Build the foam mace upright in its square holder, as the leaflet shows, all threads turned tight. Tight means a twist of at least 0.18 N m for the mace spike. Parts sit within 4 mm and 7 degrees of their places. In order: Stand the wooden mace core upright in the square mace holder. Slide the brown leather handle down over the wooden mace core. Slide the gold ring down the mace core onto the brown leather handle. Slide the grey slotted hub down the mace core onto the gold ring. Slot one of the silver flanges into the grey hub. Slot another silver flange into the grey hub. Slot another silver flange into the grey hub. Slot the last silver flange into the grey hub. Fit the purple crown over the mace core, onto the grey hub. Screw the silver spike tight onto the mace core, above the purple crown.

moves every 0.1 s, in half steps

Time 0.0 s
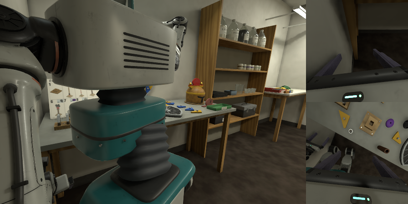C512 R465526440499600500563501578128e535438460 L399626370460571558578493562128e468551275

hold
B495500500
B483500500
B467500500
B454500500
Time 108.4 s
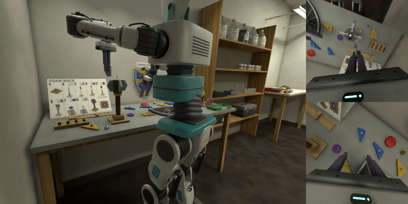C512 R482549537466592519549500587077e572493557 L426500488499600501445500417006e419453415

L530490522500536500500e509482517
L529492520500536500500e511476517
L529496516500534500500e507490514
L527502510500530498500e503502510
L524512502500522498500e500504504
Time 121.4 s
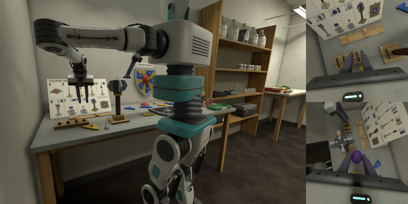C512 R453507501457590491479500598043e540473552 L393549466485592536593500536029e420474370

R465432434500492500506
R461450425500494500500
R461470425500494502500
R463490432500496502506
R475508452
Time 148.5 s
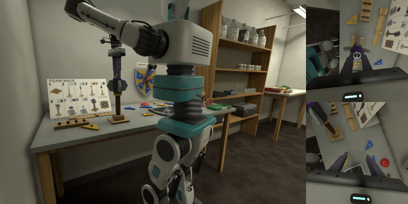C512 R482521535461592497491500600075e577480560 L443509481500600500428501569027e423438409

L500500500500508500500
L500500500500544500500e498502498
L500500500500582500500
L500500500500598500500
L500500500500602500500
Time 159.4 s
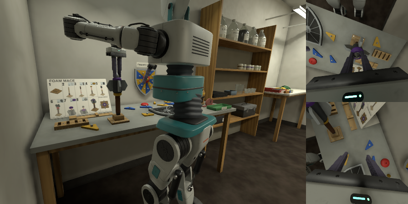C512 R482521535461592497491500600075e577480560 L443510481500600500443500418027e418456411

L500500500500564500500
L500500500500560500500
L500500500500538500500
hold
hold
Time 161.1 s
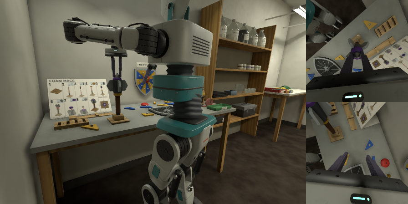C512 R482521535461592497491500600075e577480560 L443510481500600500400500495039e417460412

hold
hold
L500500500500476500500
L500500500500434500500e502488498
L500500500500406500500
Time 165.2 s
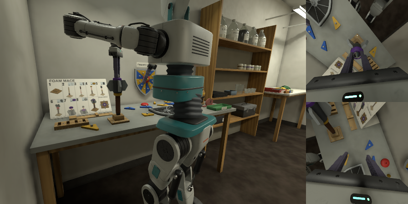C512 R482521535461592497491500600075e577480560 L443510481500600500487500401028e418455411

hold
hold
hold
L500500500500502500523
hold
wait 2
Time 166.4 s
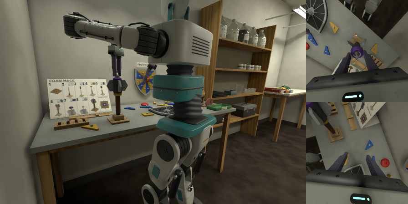C512 R482521535461592497491500600075e577480560 L443507481500600500478500402050e418455411

L505444492
L511438481e507464489
L525462456
L541494429
L546512419
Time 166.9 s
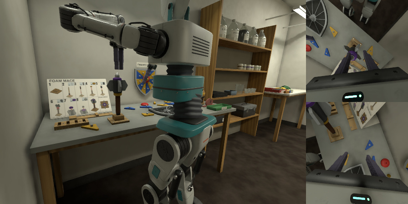C512 R482521535461592497491500600075e577480560 L450498469500600501478501402050e418449405

L546518419
L543520427
L538518437
L529514452e500502468
L520508465e502496476
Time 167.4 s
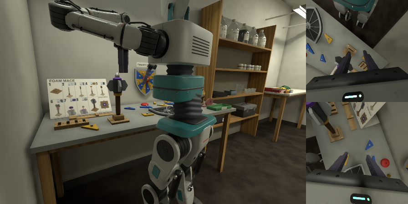C512 R482521535461592497491500600075e577480560 L460502452500600501478500402050e417451393

L511504481
hold
hold
hold
hold
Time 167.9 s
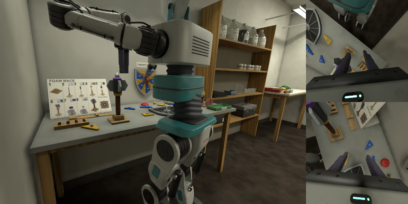C512 R482521535461592497491500600075e577480560 L461502451500600500478500402050e418451391

hold
hold
hold
hold
hold
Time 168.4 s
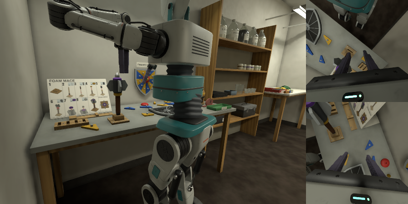C512 R482521535461592497491500600075e577480560 L461502451500600500478500402050e418451391

done
